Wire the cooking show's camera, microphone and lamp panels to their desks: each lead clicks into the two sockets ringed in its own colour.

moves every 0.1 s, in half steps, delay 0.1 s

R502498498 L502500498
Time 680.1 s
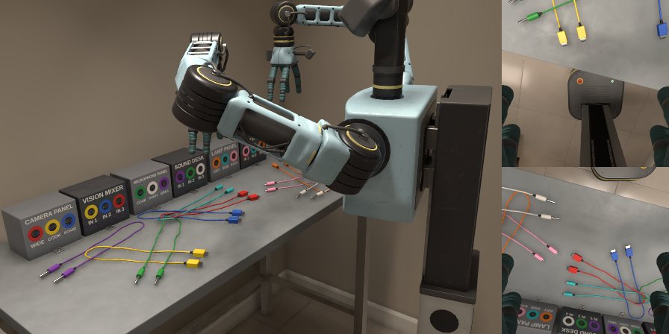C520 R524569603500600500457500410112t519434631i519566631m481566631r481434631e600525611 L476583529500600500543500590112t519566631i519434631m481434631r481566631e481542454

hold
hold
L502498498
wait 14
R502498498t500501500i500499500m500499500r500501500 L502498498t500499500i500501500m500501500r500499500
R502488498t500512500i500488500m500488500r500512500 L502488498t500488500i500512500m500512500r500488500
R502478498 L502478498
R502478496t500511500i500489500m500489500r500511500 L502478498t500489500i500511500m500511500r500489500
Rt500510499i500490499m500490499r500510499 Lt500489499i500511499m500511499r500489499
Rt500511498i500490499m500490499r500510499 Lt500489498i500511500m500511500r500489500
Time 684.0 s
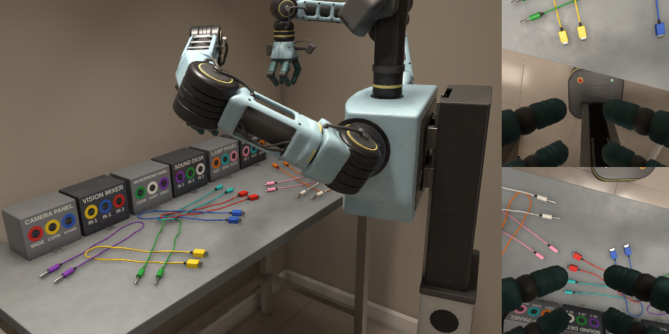C520 R524565603500600500457500410023t519481609i519520609m481520609r481480609e600524610 L476579529500600500543500590023t519519609i519480609m481480609r481520609e482540454

R502436498e496442498 L504436498t500501500e500444502
R502432496e496440498 L502434498e500442502
R502434496e496440498 L502436498e500442502
R502438498e498442498 L502438498e500442502
R502444498e498442498 L502442498e500444502
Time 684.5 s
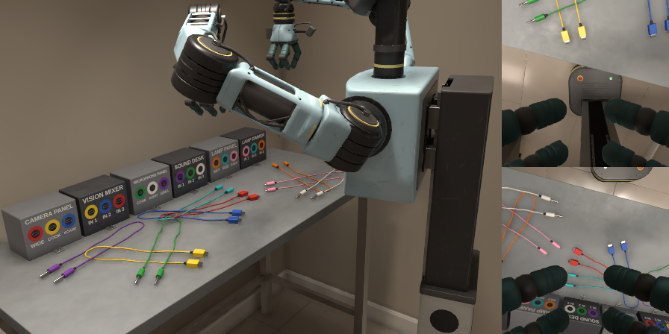C520 R524553603500600500457500410023t519480609i519520609m481520609r481480609e599514610 L476566529500600500543500590025t519520609i519480609m481480609r481520609e482529454

R502446498e498444500 L502444498e500446500
R502444498e498444500 L502444496e500446500
R502444498e498444500 L502446496e500446500
R502452498e498448502 L502454496e498448498
R502468496e498460504 L502470498e498462500
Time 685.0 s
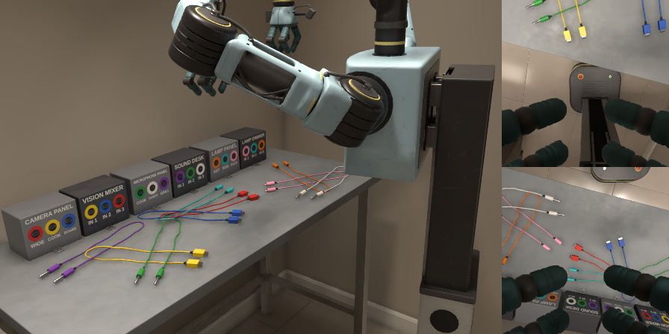C520 R524541603500600500457500410023t519480609i519520609m481520609r481480609e599502610 L476555529500600500543500590025t519520609i519480609m481480609r481520609e482518454

L502484498
hold
hold
L502498498
hold
R504498498
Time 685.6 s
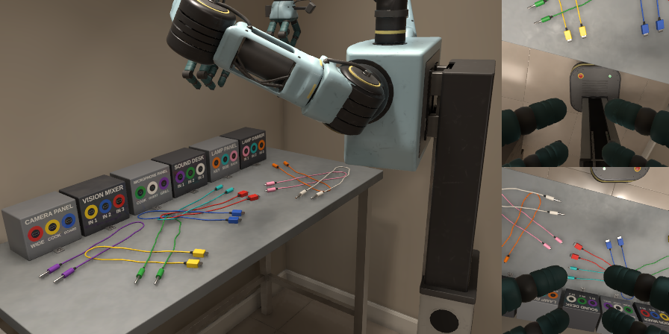C520 R524539603500600500457500410023t519480609i519520609m481520609r481480609e599497610 L476552529500600500543500590025t519520609i519480609m481480609r481520609e482513454

hold
L506502501504500498500
L517510510509502491500
L535518522516506482500
L554526534524508469500
L576528547535508458500
L597526557546506444500e478556483
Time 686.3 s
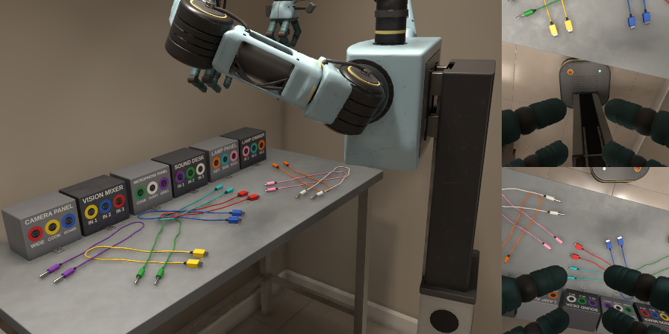C520 R524539603500600500457500410023t519480609i519520609m481520609r481480609e600497610 L481555532508599507545490589025t519520609i519480609m481480609r481520609e481516454

L616512563554502431500e477568475
L628490563561496416500e476582471
L630462561565488406500e479592460
L617432557566476393500
L590404548565464384500
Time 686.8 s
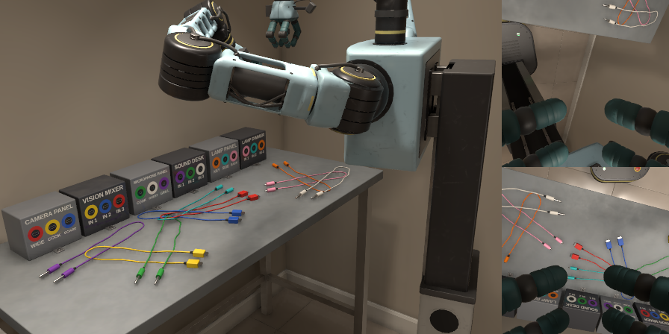C520 R524539603500600500457500410023t519480609i519520609m481520609r481480609e600497610 L504556546551577539529442576025t519520609i519480609m481480609r481520609e476529449

L551384538560450374500
L503380528551438367500e512622434
L459404529540434364500e519624453
L429450545529438370500e524640485
L409514563514440378500e532656518
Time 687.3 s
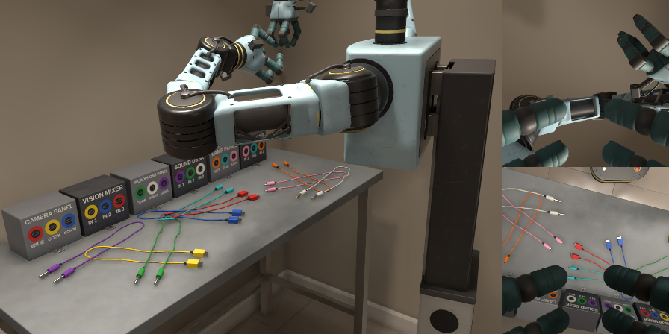C520 R524538603500600500457500410023t519480609i519520609m481520609r481480609e600497610 L514533555563499577448426542025t519520609i519480609m481480609r481520609e476551438

L398578575494440384500e548666535
L373636563473430392500e567664522
L317680518449414407500e583642486
L272714449424402422500e589612449
L266744375405404433500e592580425
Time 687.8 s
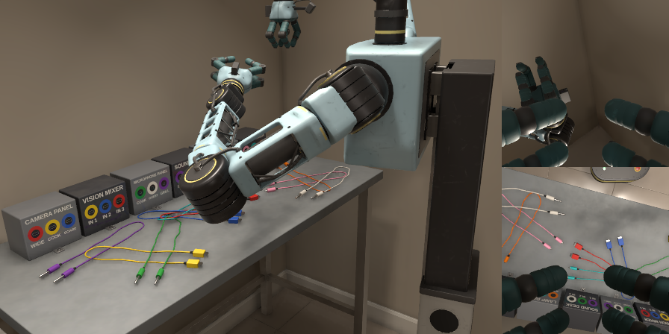C520 R524539603500600500457500410023t519480609i519520609m481520609r481480609e600497610 L489546568506473596401490504025t519520609i519480609m481480609r481520609e485581441

L300764312394414436500e591560415
L360766269388430435500e591542415
L423752243387446433500e587526417
L484722232389464433500e582512424
L534686230395478432500e574500429
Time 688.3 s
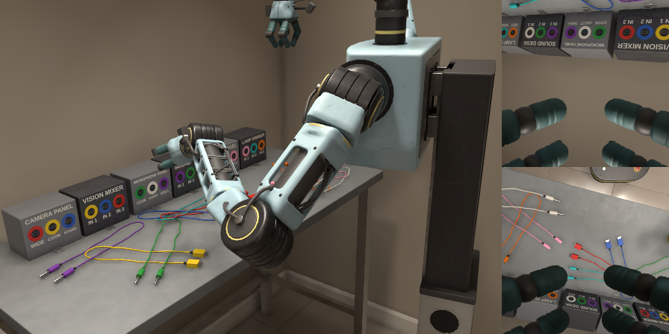C520 R524539602500600500457500410023t519480609i519520609m481520609r481480609e600497610 L451598534458548577417514446025t519520609i519480609m481480609r481520609e504592424

L570644240405488431500e565492436
L590604256414496434500e556484443
L598566277424502437500e546480450
L587532304437502447500e541478459
L559508338451496463500e534482468
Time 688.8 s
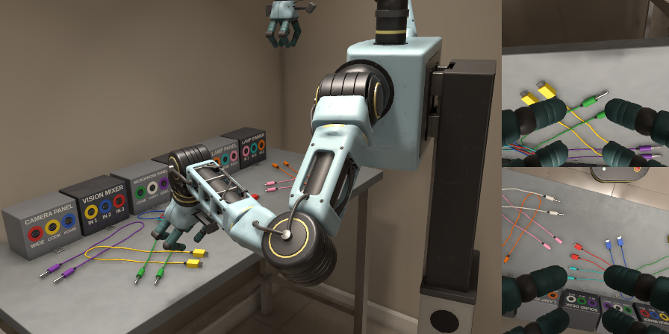C520 R524539602500600500457500410023t519480609i519520609m481520609r481480609e599497610 L463628482487595527428509432025t519520609i519480609m481480609r481520609e518591409

L528492376464488482500e525486477
L505486409473486495500e518492486
L496486434482486500500e513494490
L495488456488490501500e507496495
hold
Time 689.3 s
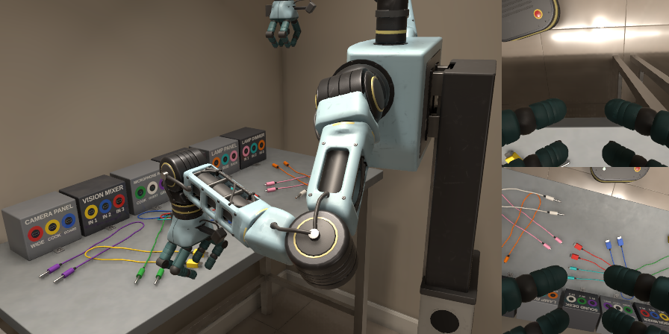C520 R524539602500600500457500410023t519480609i519520609m481520609r481480609e599497610 L470628456501600503433503426025t519520609i519480609m481480609r481520609e525588404

hold
hold
hold
hold
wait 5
R499506494494500503500
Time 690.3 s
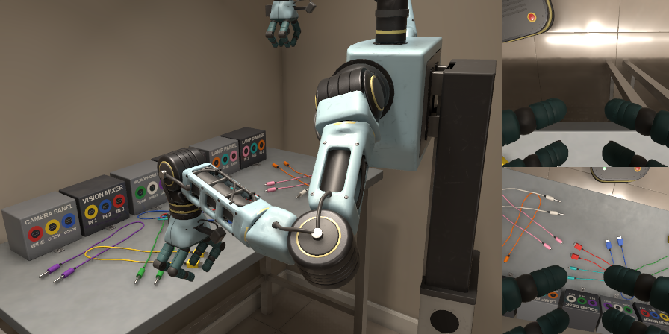C520 R524539602500600500457500410023t519480609i519520609m481520609r481480609e599497610 L469628453500600500435500424025t519520609i519480609m481480609r481520609e525588404

R494516485485498506500e503508508
R486530469467498510500e506516513
R478540454450498516500e511524521
R468546437432502524500e515536528
R457542427415508532500e520548536 L502498502
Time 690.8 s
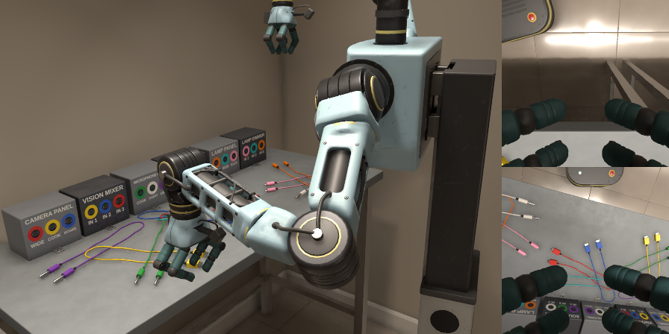C520 R521543597494598482458481411023t519480609i519520609m481520609r481480609e600499612 L469628453500600500435500424025t519520609i519480609m481480609r481520609e525588404

R446532420400520538500e525560541
R431516428388538543500e530572545
R417502449378558543500e534584546
R404498489374582537500e537596544
R400514540372604523500e541606539
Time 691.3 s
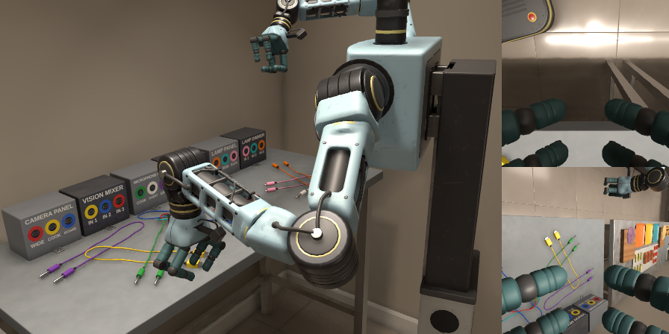C520 R507548581462558428458420458024t519480609i519520609m481520609r481480609e605510620 L469627454500600500435500424025t519520609i519480609m481480609r481520609e525588404

R406558590375624501500e544618535
R430628623382636470500e547626527
R467702627394636438500e544628517
R502736619428622422500
R529722611474598420500e534604498
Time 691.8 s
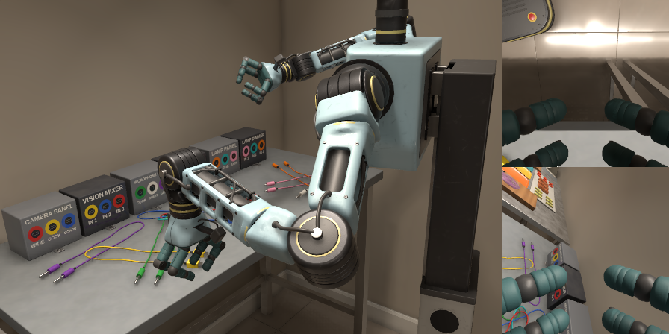C520 R490566601409514461462433564024t519480609i519520609m481520609r481480609e613533626 L469627454500600500435500424025t519520609i519480609m481480609r481520609e525588404

R551686607516572417500e529590490
R574656598536548413500e523576491 L502500498
R595630583541526408500e521568489
R613602571539508409500e516564486
R626574560536494411500e516558484
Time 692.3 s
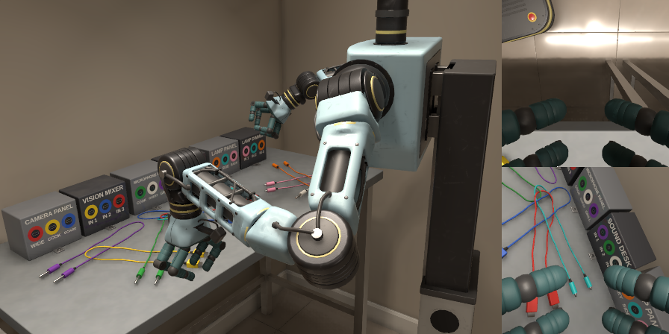C520 R502602622424564505460447574024t519480609i519520609m481520609r481480609e618551625 L469627454500600500435500424025t519520609i519480609m481480609r481520609e525588404

R634552544528482412500e514546486
R636536528518474417500e510538487
R633522514507470423500e509530489
R625512505500468432500e509524489
R614504496493470440500e507518491
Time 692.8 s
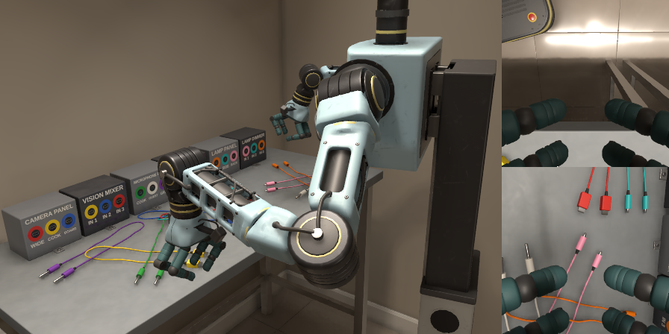C520 R528613630468594510425468559024t519480609i519520609m481520609r481480609e622562622 L469627454500600500435500424025t519520609i519480609m481480609r481520609e525588404

R600498494490472449500e505514493
R582494492489476459500e503510496
R564492492490480469500e502506498
R543494493493486479500e500506498
hold
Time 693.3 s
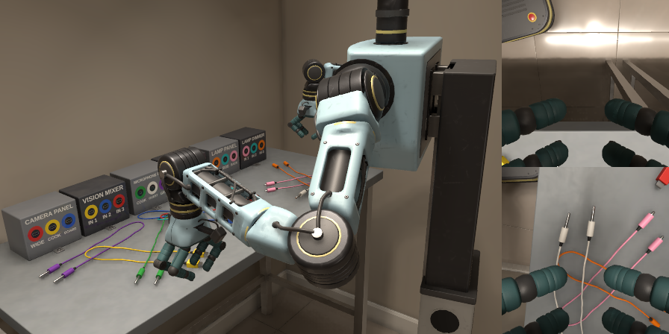C520 R546613629496600501411496545024t519480609i519520609m481520609r481480609e624566620 L469627454500600500435500424025t519520609i519480609m481480609r481520609e525588404

hold
R504498500
hold
hold
R488506499
R470514502
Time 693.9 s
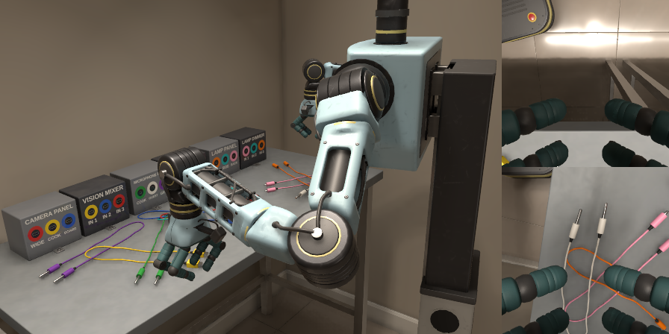C520 R548612629500600500410500543024t519480609i519520609m481520609r481480609e623567620 L469627454500600500435500424025t519520609i519480609m481480609r481520609e525588404

R448526506e453464532
R435534510e436504524
R421540511e421556509
R397550512
R373560513
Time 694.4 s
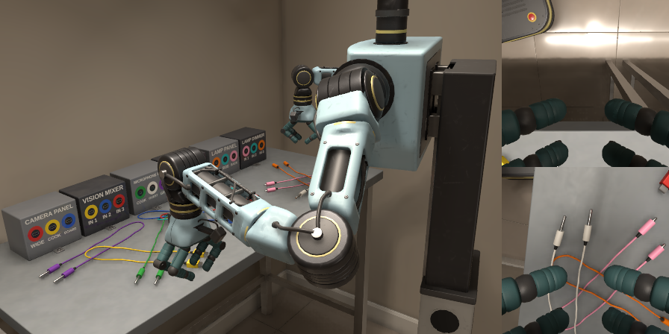C520 R538618630501600500410501543024t519480609i519520609m481520609r481480609e614565624 L469627454500600500435500424025t519520609i519480609m481480609r481520609e525588404

R353568514500498502500
R344572512
R348570510
R360566511
R388552507
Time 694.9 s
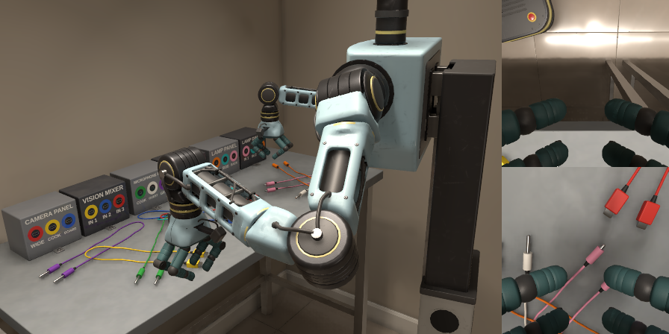C520 R511632633501600498410502543024t519480609i519520609m481520609r481480609e585582619 L469627454500600500435500424025t519520609i519480609m481480609r481520609e525588404

R418538506
R454522501
R478510501
hold
hold
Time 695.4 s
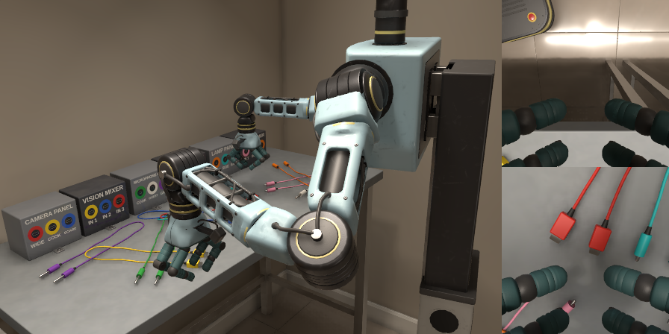C520 R494639635501600499410501543024t519480609i519520609m481520609r481480609e568583613 L469628453500600500435500424025t519520609i519480609m481480609r481520609e525588404

hold
hold
hold
B502502498
B507508493
B516518486
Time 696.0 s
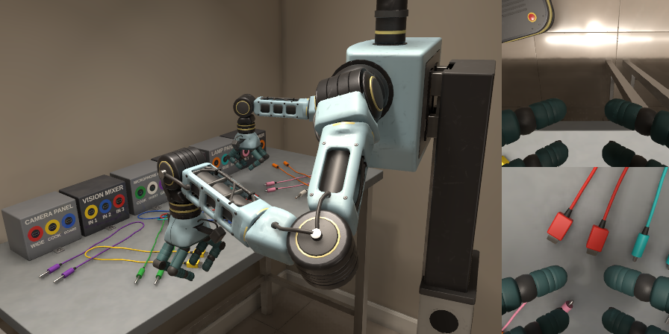C520 R494639635500600500410500543024t519480609i519520609m481520609r481480609e567583612 L469627454500600500435500424025t519520609i519480609m481480609r481520609e525588404

B526528478
B534537471
B539543466
B543546462
B545547461
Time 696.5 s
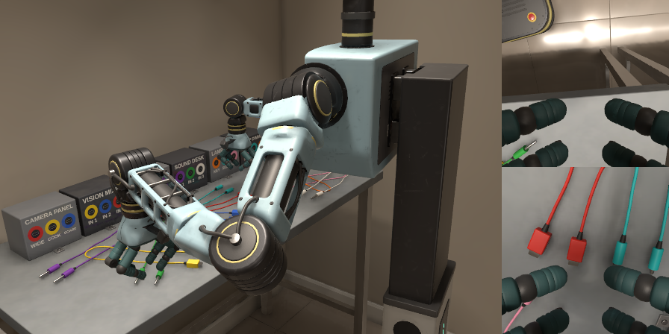C520 R485639634500600500414500551024t519480609i519520609m481520609r481480609e558583606 L442628456500600500428501431025t519520609i519480609m481480609r481520609e498588402

B544546462
B541544465
B535538469
B528531475
R508498499 B520521482
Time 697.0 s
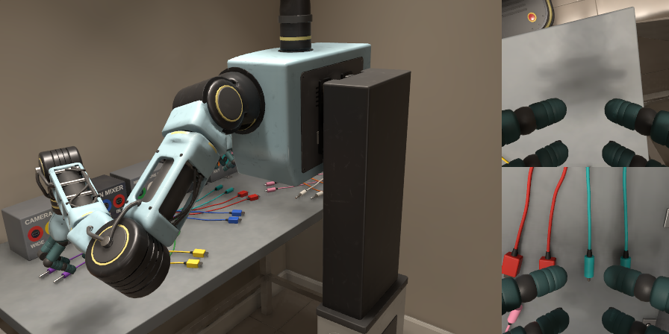C520 R474639636500600500421500562024t519480609i519520609m481520609r481480609e542583598 L409628465501600500420501441025t519520609i519480609m481480609r481520609e456588403

B511512490
hold
hold
hold
hold
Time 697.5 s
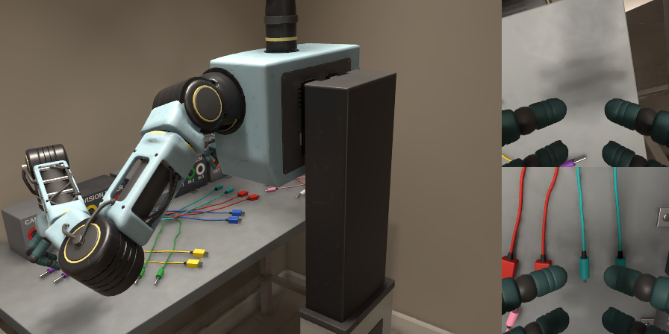C520 R473639636500600500423500564024t519480609i519520609m481520609r481480609e539583597 L404627467500600500418500443025t519520609i519480609m481480609r481520609e446588405

hold
hold
hold
hold
R504500500
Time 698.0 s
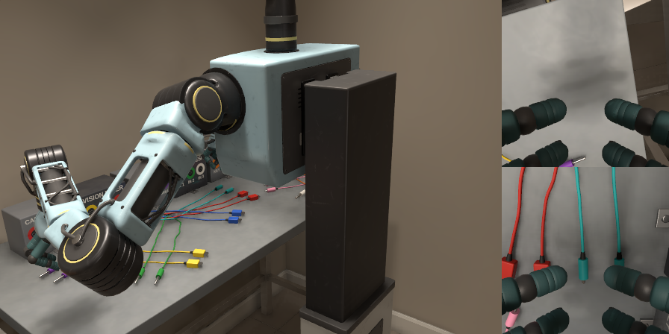C520 R472639636500600500423500564024t519480609i519520609m481520609r481480609e538583597 L403628467500600500418501443025t519520609i519480609m481480609r481520609e446588405

R504514500
R504532500
R506558499500498500500
R510580499
R510592501
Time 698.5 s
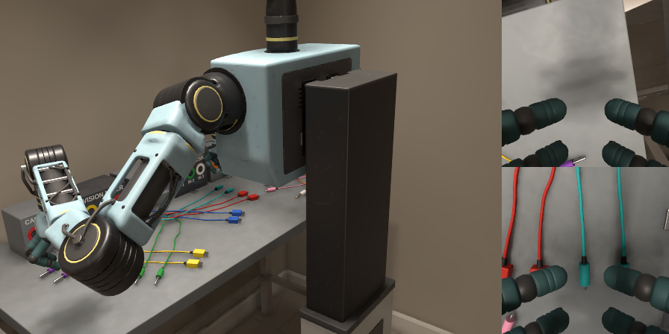C520 R473645636500600499423500563024t519480609i519520609m481520609r481480609e538584596 L403628467500600500418500443025t519520609i519480609m481480609r481520609e446588405

R508592499502498502500
R504580500
R502562498
R502542500
R502526498
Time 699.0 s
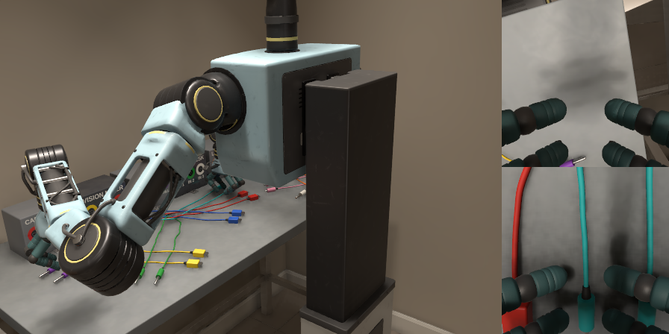C520 R474662636500600500422500563024t519480609i519520609m481520609r481480609e534587592 L403627467500600500418500443025t519520609i519480609m481480609r481520609e446588405

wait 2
Rt500499501
Rm500500501
Ri500500501r500499501
hold
Rt500498501
R502504500r500499501
Rt500504501i500495501m500496501r500504501
hold
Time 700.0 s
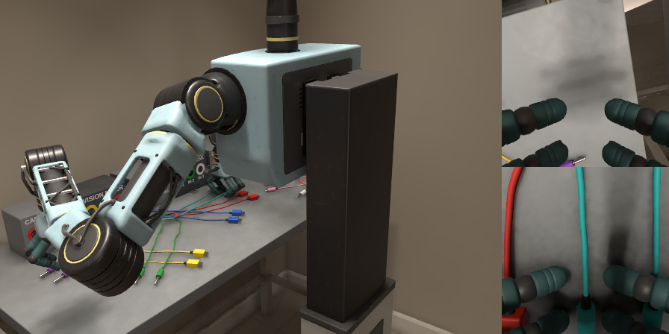C520 R474664637499600500422499563023t519480608i519520609m481520609r481480608e532588591 L403628467500600500418500443025t519520609i519480609m481480609r481520609e445588405

Ri500495500m500495500
Rt500505500i500495500m500495500r500505500
Rt500505500i500495500m500495500r500505500
Ri500495500m500495500
Rt500504501i500496501m500501501r500499501
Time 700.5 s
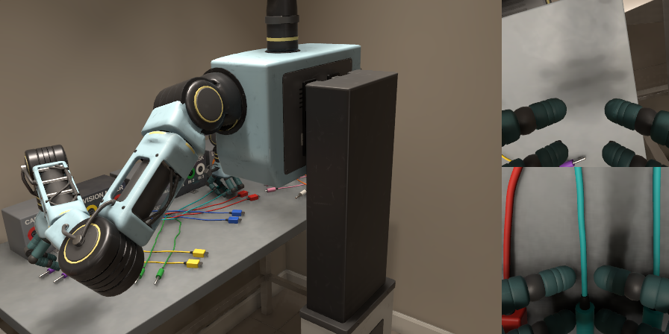C520 R474664637499600500422499563009t519487608i519513609m481513609r481486608e532588591 L403627467500600500418500443025t519520609i519480609m481480609r481520609e445588405

Rt500504501i500495501
Rt500505500i500495500
Rt500505500i500495500
Rt500505500i500495500
Rt500503497i500495496m500494497r500505497
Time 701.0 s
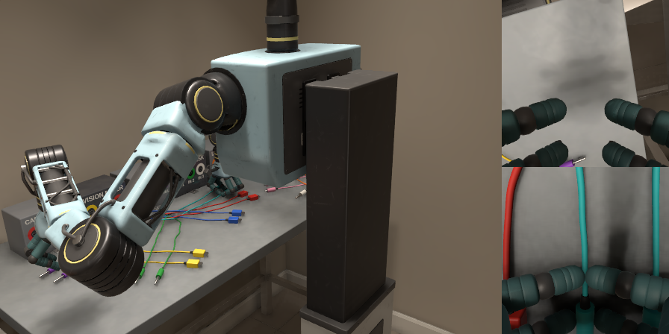C520 R474664637499600500422499563000t519492609i519508609m481514609r481486609e532587591 L403627467500600500418500443025t519520609i519480609m481480609r481520609e445588405

Rt500509491i500485487m500484488r500516488
Rt500515485i500478476m500477478r500523479
Rt500516484i500477475m500478477r500523477
Rt500514487i500480478m500479479r500522479
hold
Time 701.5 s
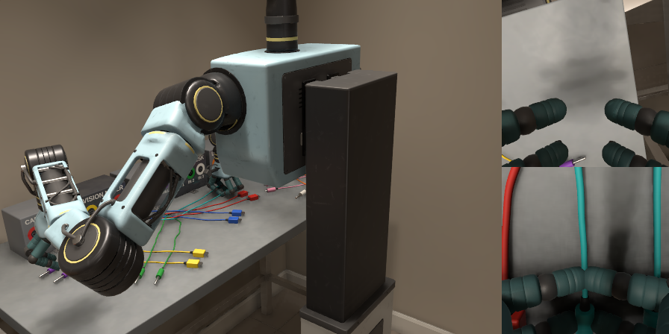C520 R474664637500600500422499563000t519495607i519505607m481511607r481488607e532588591 L403627467500600500418500443025t519520609i519480609m481480609r481520609e445588405

hold
R502492498
R504480498
R504460498
R503438496500502500500
R505414487500508500500
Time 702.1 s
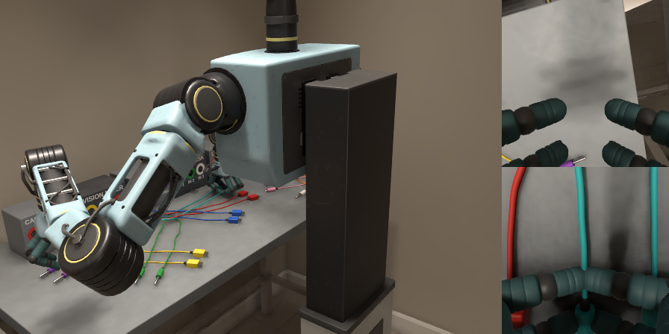C520 R474662636500600500422499563000t519495607i519505607m481511607r481488607e534588592 L403627467500600500418500443025t519520609i519480609m481480609r481520609e446588405

R505394475500514500500
R507378459498522500500
R510368444498530498500
R513376424498542498500e539494509
R515396406498554498500
